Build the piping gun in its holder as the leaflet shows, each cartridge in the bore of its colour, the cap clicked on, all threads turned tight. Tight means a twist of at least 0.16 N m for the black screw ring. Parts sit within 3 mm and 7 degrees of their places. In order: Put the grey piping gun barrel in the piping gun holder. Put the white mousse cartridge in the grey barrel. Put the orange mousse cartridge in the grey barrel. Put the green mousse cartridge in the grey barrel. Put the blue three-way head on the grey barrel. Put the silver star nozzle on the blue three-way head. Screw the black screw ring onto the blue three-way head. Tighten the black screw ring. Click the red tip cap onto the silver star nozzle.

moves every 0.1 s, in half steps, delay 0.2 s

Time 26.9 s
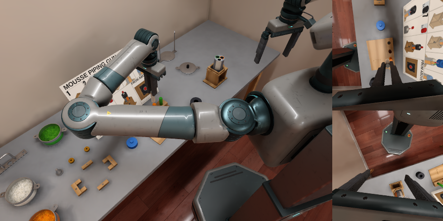C552 R610650434500600500404500472128e682599475 L483675413499600500420499560017e440622338

L624478585501472498500e539452655
L624478585501472498500e547452652
L623478587501472498500e557458649
L622478584501472498500e566458644
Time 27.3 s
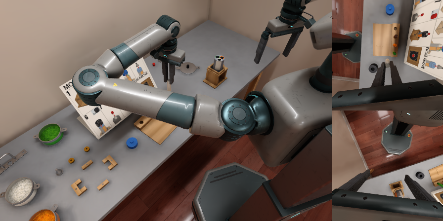C552 R610650434500600500404500471128e682599475 L502672427499600500411500547017e443614363

L622478584501472498500
L622478584503472500500
L622478584503472500500
L622478584503472500500
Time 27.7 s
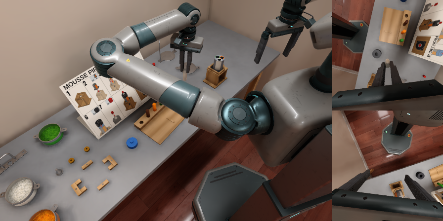C552 R610650434500600500404500471128e682599475 L521668441500600499405500532017e453607386

L622478584501472498500e601468613
L621478586501472498500e608468605
L621478586501472498500
L620478584503472500500
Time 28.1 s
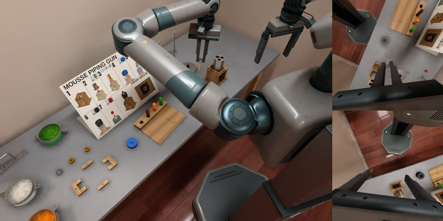C552 R610650434500600500404500471128e682599475 L540665455500600500401500517017e468601406

L617480582503472500500
L599492568503476500500
L570512547503484500500
L541524526
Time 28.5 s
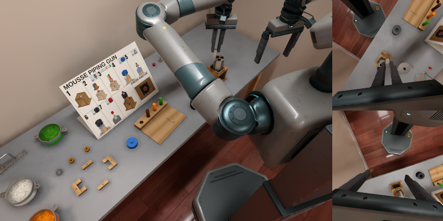C552 R610650434500600500404500471128e682599475 L559662468499600500400499501017e486597421

L517520511501496498500
hold
hold
hold
